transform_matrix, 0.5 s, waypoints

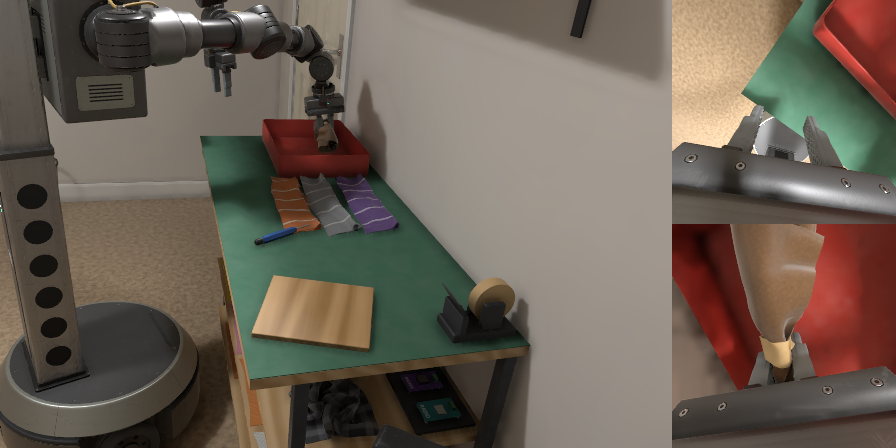R 699 -67 79, 12 -5 -99, -93 34 -13, 18. L 476 189 170, 9 1 -100, 12 -99 0, 51. Base. Camera -254 -1442 608, 53 72 -44, 82 -56 8
right matrix: -0.344 -0.931 0.125 0.699 -0.939 0.340 -0.048 -0.067 0.002 -0.134 -0.991 0.079; gripper: 0.018
left matrix: 0.989 0.119 0.090 0.476 0.119 -0.993 0.009 0.189 0.090 0.001 -0.996 0.170; gripper: 0.051
base: 0.000 0.000 0.000

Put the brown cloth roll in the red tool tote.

right matrix: -0.351 -0.930 0.109 0.699 -0.936 0.349 -0.041 -0.067 0.000 -0.117 -0.993 0.037; gripper: 0.013
left matrix: 0.989 0.119 0.093 0.475 0.119 -0.993 0.009 0.188 0.094 0.003 -0.996 0.170
